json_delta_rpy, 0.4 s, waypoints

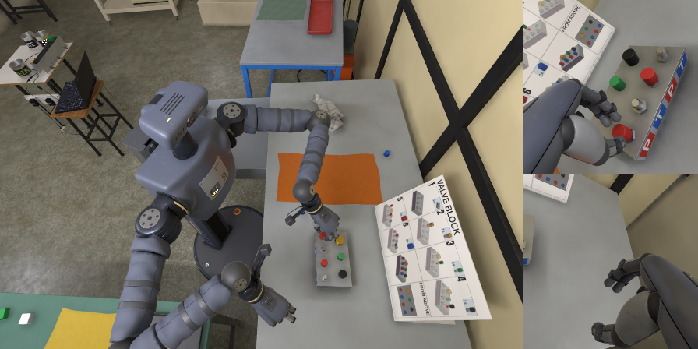R 469 -260 1040, 0 0 -100, 99 -16 0, 50, tips 15 14 124, 24 79 125, 7 79 125, -10 40 66, -22 39 60. L 512 38 944, 0 0 -100, -97 23 0, 19, tips 15 -30 124, 24 -63 125, 6 -65 125, -10 -40 66, -21 -39 60. Base. Camera 535 -314 1919, -30 43 -85, 89 44 -10

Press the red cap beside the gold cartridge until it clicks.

{"right": {"position": {"x": 0.2, "y": 0.3, "z": 0.0}, "thumb": {"thumb_x": 0.1, "thumb_y": 0.6, "thumb_z": 0.0}, "index": {"index_x": 0.0, "index_y": 0.3, "index_z": 0.0}, "middle": {"middle_x": 0.0, "middle_y": 0.1, "middle_z": 0.0}, "ring": {"ring_x": 0.0, "ring_y": 0.1, "ring_z": 0.6}, "little": {"little_x": 0.2, "little_y": 0.0, "little_z": 0.0}}, "left": {"position": {"x": 0.3, "y": 0.0, "z": -0.5}, "grip": 0.06, "thumb": {"thumb_x": 0.1, "thumb_y": -7.4, "thumb_z": 0.3}, "index": {"index_x": -0.2, "index_y": 6.7, "index_z": 0.3}, "middle": {"middle_x": 0.0, "middle_y": 7.8, "middle_z": 0.0}, "ring": {"ring_x": -0.1, "ring_y": -0.7, "ring_z": -0.5}, "little": {"little_x": 0.3, "little_y": -0.1, "little_z": 0.1}}}
